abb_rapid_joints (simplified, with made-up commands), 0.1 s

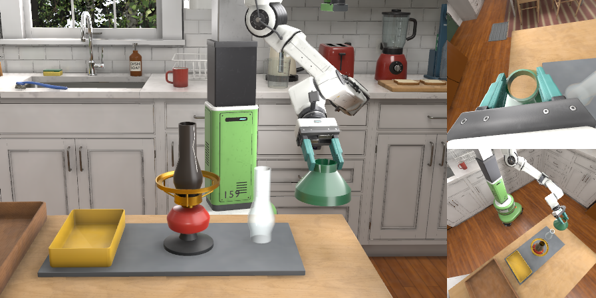R joints -49 52 76 103 -20 -62 141, 965 -62 200, 83 -10 -54, -12 -99 0, 55. Torso joints 494. Camera 2115 -604 575, -93 24 -27, 25 97 1
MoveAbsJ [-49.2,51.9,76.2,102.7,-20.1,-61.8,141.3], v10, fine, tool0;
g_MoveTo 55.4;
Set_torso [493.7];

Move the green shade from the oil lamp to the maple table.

MoveAbsJ [-50.9,47.4,78.6,99.0,-15.6,-57.3,141.6], v300, fine, tool0;
g_MoveTo 45.5;
